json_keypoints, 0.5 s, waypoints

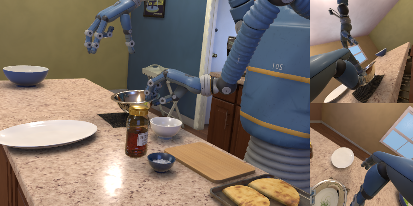R 752 -385 1216, 0 0 -100, 100 0 0, 154, tips 26 -18 196, 41 167 199, 11 168 200, -19 64 107. L 606 -245 1018, 47 -50 -73, -50 53 -69, 0, tips 27 -61 197, 36 -85 200, 7 -85 199, -22 -97 193. Camera 1380 940 1352, -53 -81 -24, -84 53 7
{"right": {"points": [752.5, -385.6, 1336.2, 665.4, -385.5, 1216.5, 839.0, -385.4, 1216.0], "thumb": [26.4, -17.7, 196.3], "index": [41.2, 166.9, 198.6], "middle": [10.9, 167.8, 199.6], "ring": [-18.6, 64.4, 106.6]}, "left": {"points": [550.0, -185.0, 1105.5, 600.8, -240.1, 1011.2, 610.8, -250.8, 1025.0], "thumb": [27.0, -60.6, 196.9], "index": [35.9, -85.1, 200.0], "middle": [6.8, -84.8, 199.2], "ring": [-22.1, -97.2, 193.0]}}

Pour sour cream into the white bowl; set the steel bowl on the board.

{"right": {"points": [752.5, -385.9, 1335.9, 665.4, -385.9, 1216.1, 839.0, -385.9, 1215.7], "thumb": [26.3, -17.3, 196.4], "index": [41.3, 166.9, 198.5], "middle": [10.2, 167.8, 199.6], "ring": [-18.1, 64.4, 107.0]}, "left": {"points": [548.8, -184.1, 1117.4, 601.1, -240.6, 1024.8, 610.8, -251.1, 1038.8], "thumb": [29.1, -87.5, 186.9], "index": [35.7, -65.1, 192.1], "middle": [7.5, -77.1, 195.3], "ring": [-21.9, -95.6, 192.5]}}
